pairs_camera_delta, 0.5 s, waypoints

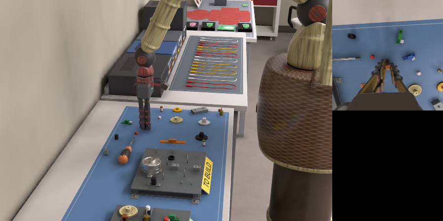R -81 50 1907, 0 91 41, 16 -41 90, 14. Base. Camera 847, 0 -91 -41

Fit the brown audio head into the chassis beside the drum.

position x=+0 y=-18 z=-13 grip=-6 | base forward=+0 left=+0 turn_left=+0.0
